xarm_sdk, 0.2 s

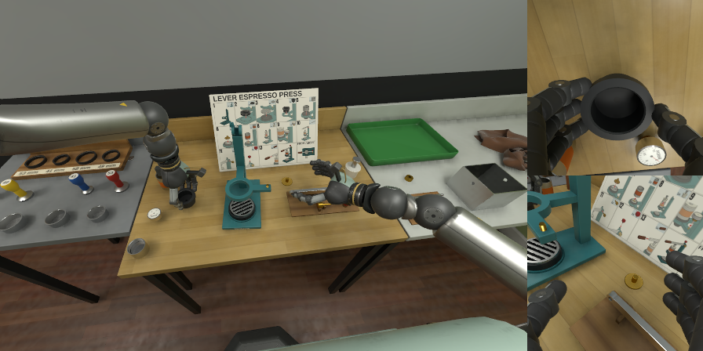R 537 -200 145, 71 58 -41, 69 -69 21, 97, tips 0 -58 145, 23 56 147, 0 56 147, -23 57 147. L 595 203 64, 1 1 -100, -98 22 -1, 66, tips 0 44 145, 23 -31 147, 0 -39 146, -23 -33 147. Base. Camera 134 -11 641, 66 -8 -74, -13 -99 0
right.set_servo_cartesian([537.4, -200.0, 144.5, 152.5, -62.6, 69.7])
right.set_gripper_position(652)
right.move_thumb(0.0, -58.1, 144.7)
right.move_index(23.0, 56.3, 146.6)
right.move_middle(0.0, 56.3, 146.6)
right.move_ring(-23.0, 56.6, 146.6)
left.set_servo_cartesian([595.4, 203.4, 64.4, -179.6, 0.4, -102.5])
left.set_gripper_position(446)
left.move_thumb(0.0, 44.4, 145.0)
left.move_index(23.0, -30.8, 146.5)
left.move_middle(0.0, -39.4, 146.3)
left.move_ring(-23.0, -32.7, 146.5)
base.move(0.0, 0.0, 0.0)

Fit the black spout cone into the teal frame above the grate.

right.set_servo_cartesian([536.9, -200.1, 144.7, 152.2, -62.5, 69.9])
right.set_gripper_position(653)
right.move_thumb(0.0, -57.8, 144.7)
right.move_index(23.0, 56.6, 146.6)
right.move_middle(0.0, 56.6, 146.6)
right.move_ring(-23.0, 56.7, 146.6)
left.set_servo_cartesian([593.5, 193.3, 101.0, -179.9, 0.4, -104.4])
left.set_gripper_position(345)
left.move_thumb(0.0, 27.4, 143.0)
left.move_index(23.0, -20.3, 144.5)
left.move_middle(0.0, -31.7, 145.4)
left.move_ring(-23.0, -22.0, 144.5)
base.move(0.1, 0.0, 0.0)
